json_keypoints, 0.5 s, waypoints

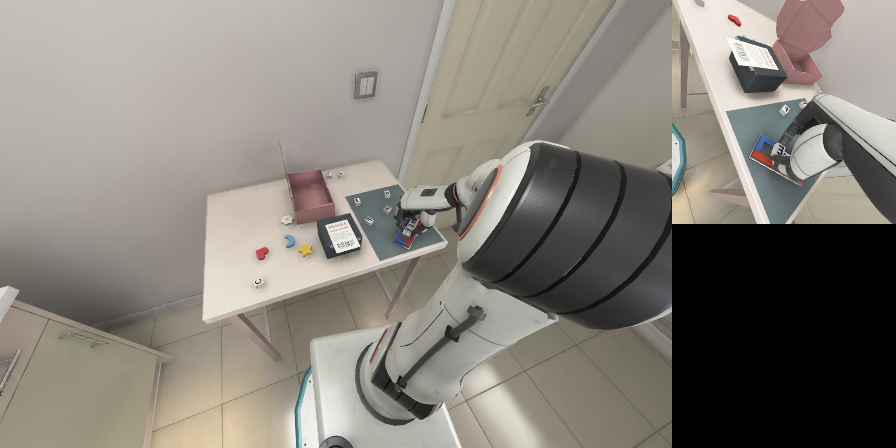R 440 -183 52, 6 -6 -100, 72 69 0, 9, tips 21 46 176, 22 87 178, 10 64 90, -15 60 80, -31 59 72. Base. Camera 17 142 633, 64 -12 -76, -18 -98 0
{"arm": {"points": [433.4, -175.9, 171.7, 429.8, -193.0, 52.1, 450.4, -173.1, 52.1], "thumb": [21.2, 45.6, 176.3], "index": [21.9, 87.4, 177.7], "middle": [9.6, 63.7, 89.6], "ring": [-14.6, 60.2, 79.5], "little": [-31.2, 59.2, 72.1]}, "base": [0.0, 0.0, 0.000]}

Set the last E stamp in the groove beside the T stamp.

{"arm": {"points": [436.3, -178.5, 162.2, 435.8, -193.5, 42.7, 450.0, -179.5, 42.5], "thumb": [22.5, 54.4, 174.0], "index": [23.1, 79.2, 175.3], "middle": [9.5, 63.7, 89.5], "ring": [-14.9, 60.6, 79.4], "little": [-30.5, 59.1, 72.0]}, "base": [0.0, -0.1, 0.000]}
